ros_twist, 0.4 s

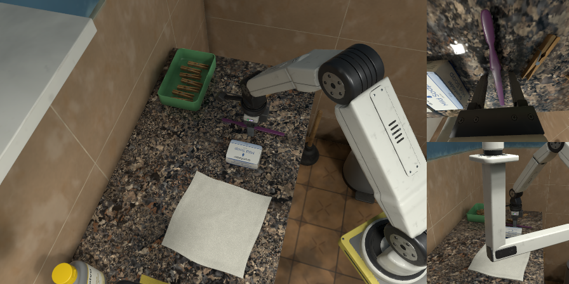R 580 60 924, 0 0 -100, 71 -70 0, 38. Camera 96 375 1834, 47 -18 -86, -47 -88 -7

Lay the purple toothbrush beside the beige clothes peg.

twist: {linear: {x: 0.000, y: 0.000, z: 0.123}, angular: {x: 0.00, y: 0.00, z: 0.00}}
gripper: {position: 0.038}
